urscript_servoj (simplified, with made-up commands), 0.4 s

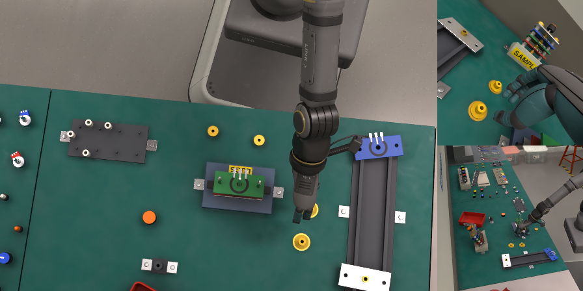R joints -41 12 -23 115 -16 14 35, 510 156 63, 6 9 -99, 100 2 6, 22, tips 13 22 104, 18 56 105, 3 57 105. Torso joints 429. Base. Camera 703 50 1344, -20 -6 -98, -27 96 -1
servoj([-0.7185, 0.2170, -0.3939, 2.0062, -0.2793, 0.2473, 0.6119])
rq_move(185)
set_thumb([0.013, 0.022, 0.104])
set_index([0.018, 0.056, 0.105])
set_middle([0.003, 0.057, 0.105])
set_torso([0.429])
set_base([0.000, 0.000, 0.0000])

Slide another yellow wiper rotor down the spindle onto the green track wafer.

servoj([-0.8420, 0.2840, -0.5007, 2.0284, -0.3871, 0.1783, 0.7937])
rq_move(184)
set_thumb([0.013, 0.022, 0.105])
set_index([0.018, 0.057, 0.105])
